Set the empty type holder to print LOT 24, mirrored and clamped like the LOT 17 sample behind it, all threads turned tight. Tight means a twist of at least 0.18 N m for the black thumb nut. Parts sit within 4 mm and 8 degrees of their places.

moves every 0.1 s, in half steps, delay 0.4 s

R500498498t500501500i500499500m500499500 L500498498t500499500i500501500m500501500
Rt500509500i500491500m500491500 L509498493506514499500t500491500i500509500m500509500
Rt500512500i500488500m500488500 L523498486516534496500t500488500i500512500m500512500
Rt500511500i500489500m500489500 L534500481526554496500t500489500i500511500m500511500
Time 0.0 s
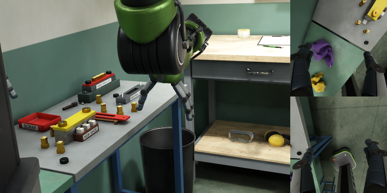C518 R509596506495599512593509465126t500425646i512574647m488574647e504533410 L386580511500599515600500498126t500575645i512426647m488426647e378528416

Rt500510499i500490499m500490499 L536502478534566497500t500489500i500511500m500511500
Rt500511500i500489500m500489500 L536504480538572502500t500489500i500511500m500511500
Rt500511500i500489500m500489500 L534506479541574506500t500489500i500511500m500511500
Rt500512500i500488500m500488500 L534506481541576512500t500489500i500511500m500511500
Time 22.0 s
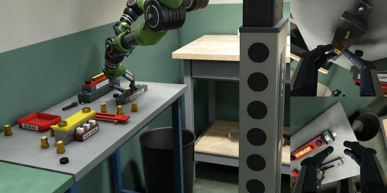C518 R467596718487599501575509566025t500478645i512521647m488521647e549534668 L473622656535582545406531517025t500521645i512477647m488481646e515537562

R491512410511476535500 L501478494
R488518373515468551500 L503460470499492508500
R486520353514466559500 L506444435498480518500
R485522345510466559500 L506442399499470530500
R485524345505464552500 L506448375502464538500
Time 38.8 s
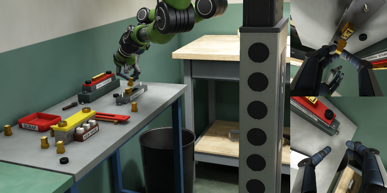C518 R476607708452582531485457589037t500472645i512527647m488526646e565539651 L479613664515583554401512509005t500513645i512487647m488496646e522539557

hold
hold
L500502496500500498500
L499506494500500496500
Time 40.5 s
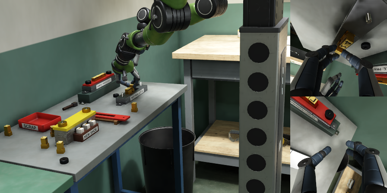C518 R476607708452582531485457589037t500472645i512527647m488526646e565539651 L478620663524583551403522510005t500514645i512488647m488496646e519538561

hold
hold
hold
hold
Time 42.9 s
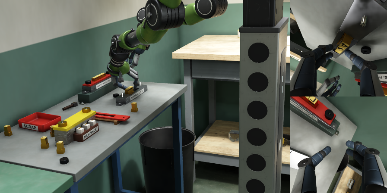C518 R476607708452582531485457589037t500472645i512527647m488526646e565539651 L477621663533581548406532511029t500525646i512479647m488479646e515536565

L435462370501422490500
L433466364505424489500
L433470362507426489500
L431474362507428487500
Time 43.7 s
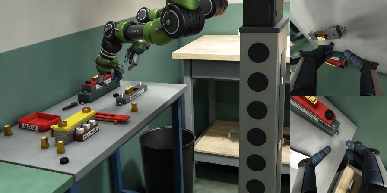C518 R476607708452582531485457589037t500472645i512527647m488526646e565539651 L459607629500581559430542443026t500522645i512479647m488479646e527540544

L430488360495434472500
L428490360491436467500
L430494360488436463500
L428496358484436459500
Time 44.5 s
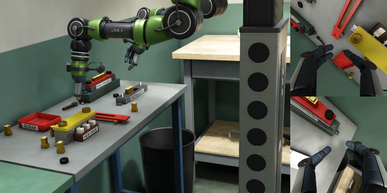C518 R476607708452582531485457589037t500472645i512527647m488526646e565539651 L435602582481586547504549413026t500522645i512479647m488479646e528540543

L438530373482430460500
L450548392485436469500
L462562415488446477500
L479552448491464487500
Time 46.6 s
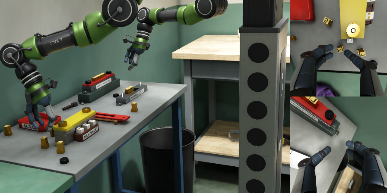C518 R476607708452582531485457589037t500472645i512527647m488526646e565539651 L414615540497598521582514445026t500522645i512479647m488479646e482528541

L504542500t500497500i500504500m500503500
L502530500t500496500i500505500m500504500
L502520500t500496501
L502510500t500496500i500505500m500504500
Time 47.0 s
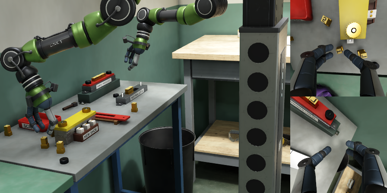C518 R476607708452582531485457589037t500472645i512527647m488526646e565539651 L414619540497598521582514445026t500522645i512479647m488479646e481527541

Lt500495500i500505500m500504500
Lt500495500i500505500m500504500
Lt500495500i500505500m500504500
Lt500501500i500505500m500499500
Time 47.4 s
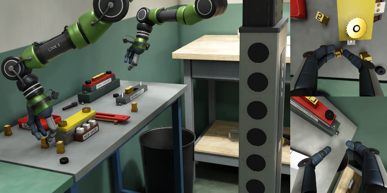C518 R475607708452582531485457589037t500472645i512527647m488526646e565539651 L414625540497598522582515445017t500517646i512484647m488483646e477525541

Lt500501500i500505500
Li500505500
Lt500496499i500501499m500503499
Lt500493498i500502498m500505499
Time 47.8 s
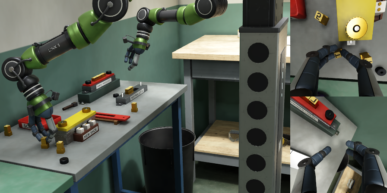C518 R476607708452582531485457589037t500472645i512527647m488526646e565539651 L414625540497598522582515445009t500513646i512489647m488485647e476524541

Lt500490496i500504497m500508498
hold
Lt500493497m500509497
L501480506
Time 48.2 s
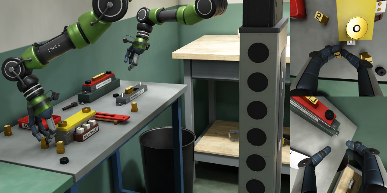C518 R475607708452582531485457589037t500472645i512527647m488526646e565539651 L414625540497598522582515445007t500513646i512494646m488485646e476524541

L500448518498500502500t500495498
L500420542499500508500
L501406574498502520500
L502408606499502532500
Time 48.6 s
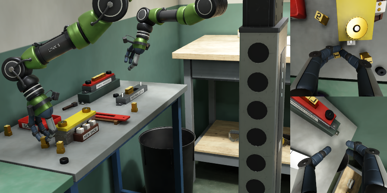C518 R476607708452582531485457589037t500472645i512527647m488526646e565539651 L414625540497598522582515445002t500510644i512497644m488484647e476524541

L502418630498504544500
L506434644501504554500
L512448652504504560500
L521458655509504557500
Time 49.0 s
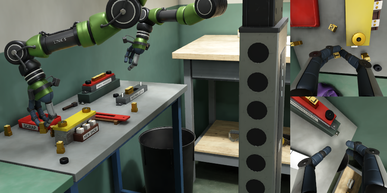C518 R475607708452582531485457589037t500472645i512527647m488526646e565539651 L413613548490597520581520444002t500510644i512497644m488484647e485530543

L531466656515504553500
L543476653518508540500m500511496
L554484649521510528500
L568490646521514510500
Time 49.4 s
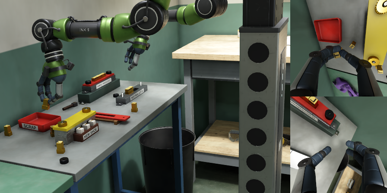C518 R476607708452582531485457589037t500472645i512527647m488526646e565539651 L413602572462590520570543442002t500510644i512497644m488484647e503537548

L582494639518516494500
L595500630512518479500
L608506618507520467500
L617510609498518462500
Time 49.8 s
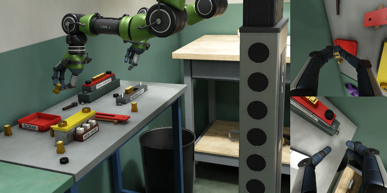C518 R476607708452582531485457589037t500472645i512527647m488526646e565539651 L420598599444577530556562445002t500511644i512497644m488484647e516539549

L626514598490518459500
L633518590482514462500
L636520581479512468500
L637526571478510476500
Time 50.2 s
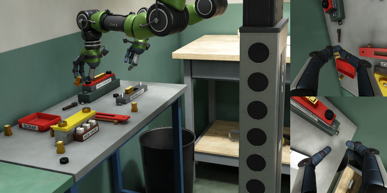C518 R476607708452582531485457589037t500472645i512527647m488526646e565539651 L436598621457581540557559443002t500511644i512497644m488484647e517539552

L632534562481508486500
L607532544487506493500
L565522524494504497500
hold
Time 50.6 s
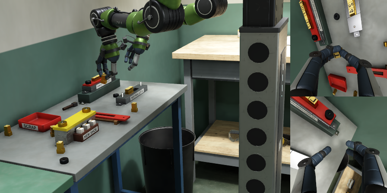C518 R476607708452582531485457589037t500472645i512527647m488526646e565539651 L459601636477591534563541434002t500511644i512497644m488484647e514537560

Lt500496499
L502500498
hold
B500499500
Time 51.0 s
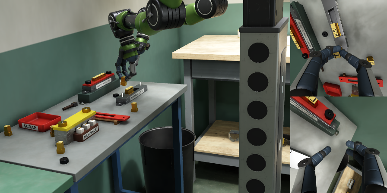C518 R476607708452582531485457589037t500472645i512527647m488526646e565539651 L475606643481594528562533429002t500511644i512497644m488484647e516537565

B501492499
B503478498
B505465496
B505458495
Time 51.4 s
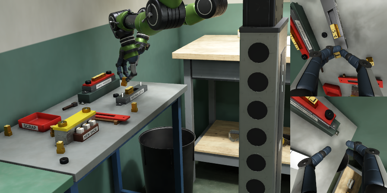C518 R476607708452582531485457589037t500472645i512527647m488526646e565539651 L475607644482594528562533429003t500512645i512497644m488485647e516536565

B505457495
B505463496
B503476497
hold
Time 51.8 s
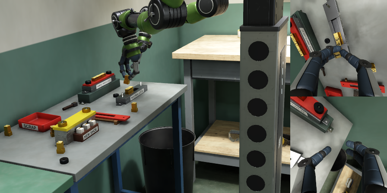C518 R479606718453582532486457589037t500472645i512527647m488526646e567539659 L478606653483594529562533429003t500512645i512497644m488485647e518536574

hold
hold
hold
hold
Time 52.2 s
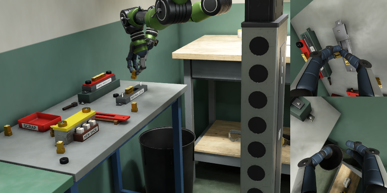C518 R486608736453582531487458590037t500472645i512527647m488526646e573539674 L484607672482594528561532427003t500512645i512497644m488485647e523536590

hold
hold
hold
hold
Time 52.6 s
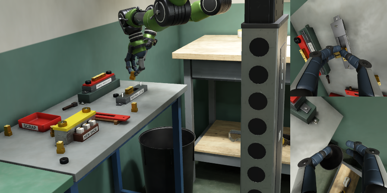C518 R485606731453582533487457589037t500472645i512527647m488526646e573539674 L483606667483594529561533428003t500512645i512497644m488485647e523537589

hold
hold
hold
hold
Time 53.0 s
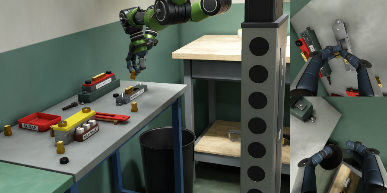C518 R486607734453582532487458590037t500472645i512527647m488526646e573539674 L484607669483594528561533428003t500512645i512497644m488485647e523536590

L502510500498500500500
L500524498496500498500
L500536498494500497500
L498542498494500497500
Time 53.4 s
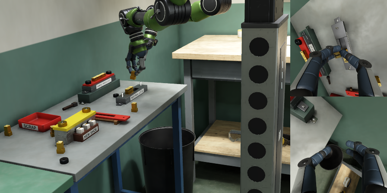C518 R485607733453582532487457589037t500472645i512527647m488526646e573539674 L483607668483594528561533428003t500512645i512497644m488485647e523536590

L498538498494500497500
L498530498
L502518498
hold
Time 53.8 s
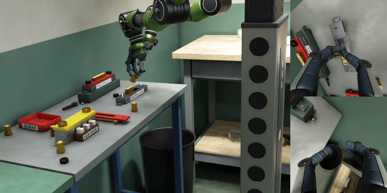C518 R485607733453582532487457590037t500472645i512527647m488526646e573539674 L483611669484595526561530427003t500512645i512497644m488485647e522536591

L502500498
hold
hold
hold
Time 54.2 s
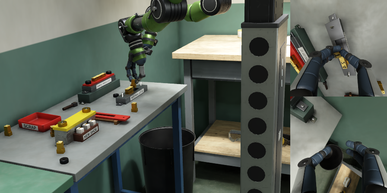C518 R485607733453582532487457590037t500472645i512527647m488526646e573539674 L483616669485596524562528426003t500512645i512497644m488485647e520535595

hold
L499502494500500496500
L499504492501500494500
L499506488503500492500
L499508488503500492500
L499510490
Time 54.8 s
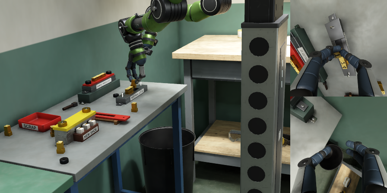C518 R485607733453582532487457590037t500472645i512527647m488526646e573539674 L483616669485596524562528426003t500512645i512497644m488485647e520535595

L499510494
L502508496
L502506496500500498500
L500506498495500492500
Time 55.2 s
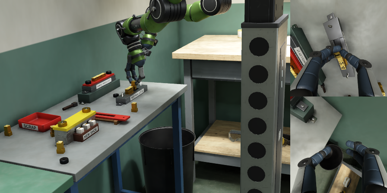C518 R485607733453582532487457590037t500472645i512527647m488526646e573539674 L483618667490596525563526427003t500512645i512497644m488485647e519535594

L496508500493500485500
L494510501490498479500
L492508501492498479500
L492508497492496481500
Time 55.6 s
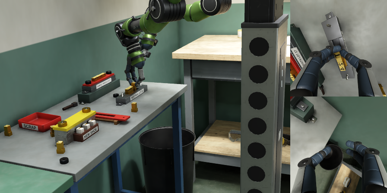C518 R485607733453582532487457590037t500472645i512527647m488526646e573539674 L483619667491596525563525427003t500512645i512497644m488485646e518534595

L494508497497494486500
L498508496499494492500
L500506496
hold
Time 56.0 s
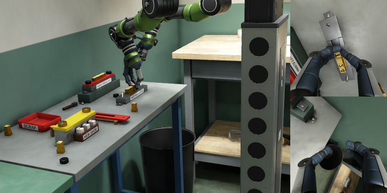C518 R485607733453582532487457590037t500472645i512527647m488526646e573539674 L482621667501598520566514426003t500512645i512497644m488486646e513531601

L502498498500500500500
hold
L502498498
hold
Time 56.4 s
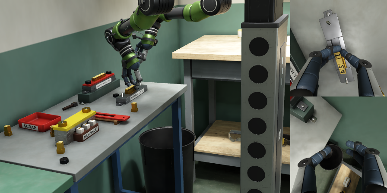C518 R485607733453582532487457590037t500472645i512527647m488526646e573539674 L481622667506598519568510428003t500512645i512498644m488486646e509528604

hold
hold
L502498496500502500500t500495498m500508497
Lt500498499m500503499
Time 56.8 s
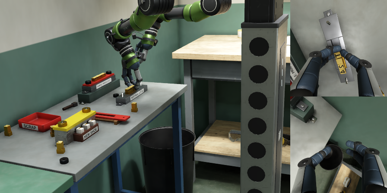C518 R485607733453582532487457590037t500472645i512527647m488526646e573539674 L481622667506598519568510428003t500512645i512497644m488486646e509528604

Lt500501500i500499500m500499500
Lt500503500i500498500m500498500
Lt500504500i500496500m500497500
Lt500504500i500495500m500496500
Lt500508500i500486502m500492500
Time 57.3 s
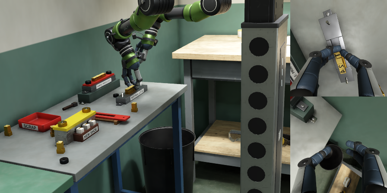C518 R485607733453582532487457590037t500472645i512527647m488526646e573539674 L481622667506598519568510427004t500512645i512497644m488485646e509528604

Li500486502m500495500
Li500489502m500499500
Li500494501
Li500497501
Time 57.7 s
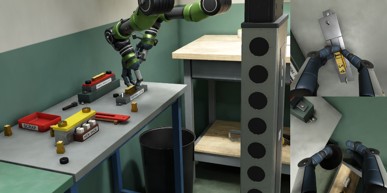C518 R485607733453582532487457590037t500472645i512527647m488526646e573539674 L481622667506598519568510427012t500517645i512493644m488481647e510528604

hold
L502494498
L502486498i500499500
L502478496502504502500
L504466484510520503500
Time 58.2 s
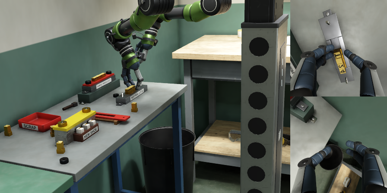C518 R485607733453582532487457590037t500472645i512527647m488526646e573539674 L481622667506598519568510427026t500522645i512480646m488479647e509528604

L509460467521542506500
L515460444529558511500
L519462426534568515500
L523468409534574521500
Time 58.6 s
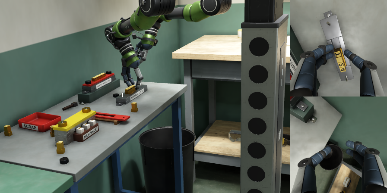C518 R485607733453582532487457590037t500472645i512527647m488526646e573539674 L481620667506598519567511426026t500522645i512479646m488479647e510529603

L525474403533576527500
L523480399529576531500
L521484402524578536500
L517486404518578538500
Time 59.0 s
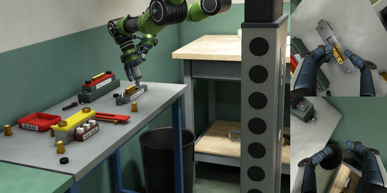C518 R485607733453582532487457590037t500472645i512527647m488526646e573539674 L483613658508594533538528412026t500522645i512479646m488479647e519536589

L513490408514578541500
L508494415510580539500
L503498421508580537500
L495502428505582536500
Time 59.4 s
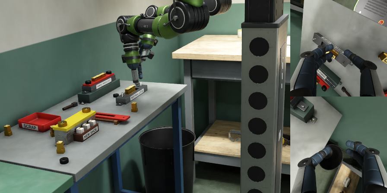C518 R485607733453582532487457590037t500472645i512527647m488526646e573539674 L487610642510589545490545411026t500522645i512479646m488479647e534540568

L490506437505582532500
L485510445507582527500
L482512456508578523500
L482514464512572521500
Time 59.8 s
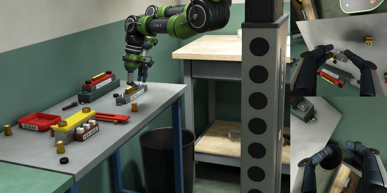C518 R485607733453582532487457589037t500472645i512527647m488526646e573539674 L488609628511588546442543431026t500522645i512479646m488479647e547538552

L481516472514564519500
L484520475514556517500
L484522481513546515500
L489516487509530511500
